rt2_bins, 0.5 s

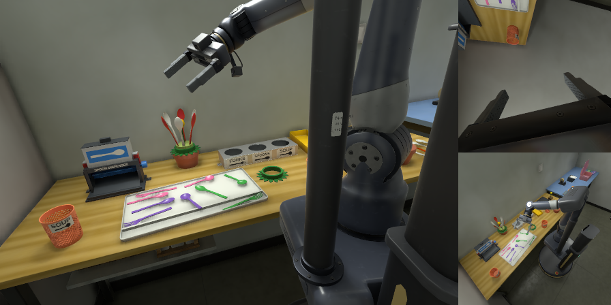R 223 397 419, -38 77 -51, -80 -55 -24, 110. Base. Camera -375 298 468, 92 0 -39, -4 -99 -9

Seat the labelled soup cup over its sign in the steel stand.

0 147 195 71 61 37 200 0 128 128 128
